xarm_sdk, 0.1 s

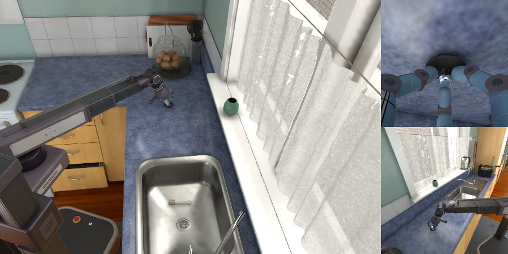R 748 -384 931, 38 -21 -90, 81 54 22, 21, tips 0 -18 147, 16 9 147, -16 9 147. Camera -566 -874 2045, 71 19 -68, 29 -96 4
arm.set_servo_cartesian([748.3, -384.0, 930.7, 166.5, 22.1, 118.4])
arm.set_gripper_position(125)
arm.move_thumb(0.0, -18.3, 146.9)
arm.move_index(15.9, 9.5, 146.9)
arm.move_middle(-16.0, 9.3, 146.5)

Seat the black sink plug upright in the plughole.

arm.set_servo_cartesian([748.9, -383.9, 930.7, 166.4, 22.1, 118.4])
arm.set_gripper_position(71)
arm.move_thumb(0.0, -12.3, 146.9)
arm.move_index(10.9, 6.5, 147.0)
arm.move_middle(-12.0, 6.3, 146.5)
